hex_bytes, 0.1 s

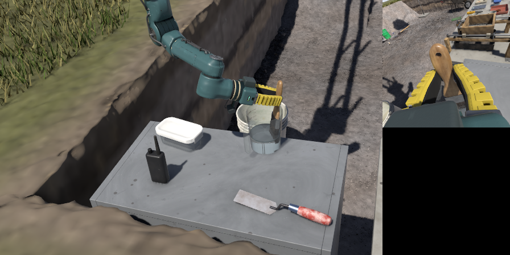R 183 748 1183, 92 37 13, 14 0 -99, 23. Base. Camera 938, -7 57 82, 99 13 0

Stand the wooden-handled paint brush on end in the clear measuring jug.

7C97FE81F800800800F28800800800
